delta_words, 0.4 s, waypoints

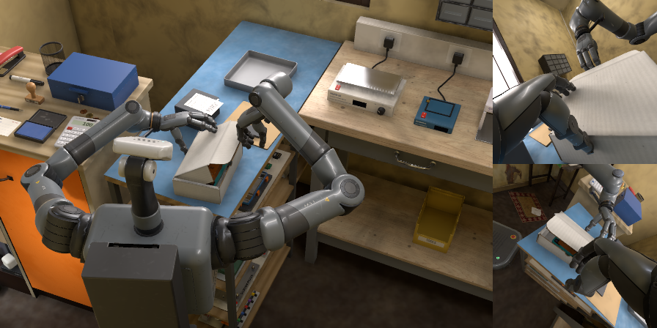R 2 1238 1372, 21 98 -6, -93 22 31, 22, tips 17 27 123, 25 67 125, 6 64 124, -14 68 121. L -172 1301 1462, 67 73 -14, -74 64 -20, 96, tips 16 17 120, 29 -106 123, 6 -107 124, -18 -107 121. Base. Camera 2282, -1 69 72, 100 2 0

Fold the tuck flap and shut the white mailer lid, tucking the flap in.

R left 5 down 16 away 3 tipaway 1 tipleft 3 open 8t500500500i500500500m500517503r500500500 L right 3 down 2 near 1 tipaway 0 close 5t504490503i500500500m500500500r500500500 B500500500
